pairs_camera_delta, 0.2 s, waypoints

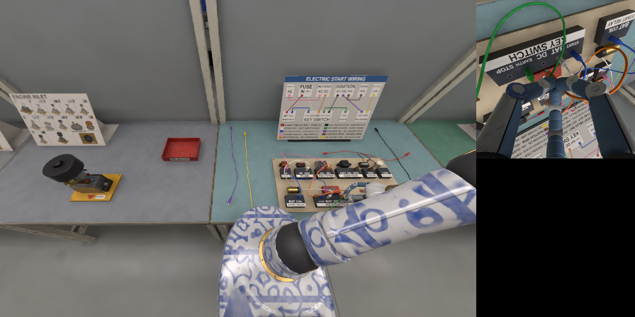R 474 158 690, -39 23 89, -67 -74 -11, 1, tips 0 -8 147, 7 4 143, -8 4 144. Base. Head 0 55. Camera 769, 0 -57 -82

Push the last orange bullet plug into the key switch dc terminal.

position x=+0 y=+1 z=+2 rotation rx=+0.0 ry=+0.1 rz=+0.2 grip=-1 thumb thumb_x=+0 thumb_y=+1 thumb_z=+0 index index_x=-12 index_y=-4 index_z=-8 middle middle_x=+11 middle_y=-2 middle_z=-6 | base forward=+0 left=+0 turn_left=+0.0
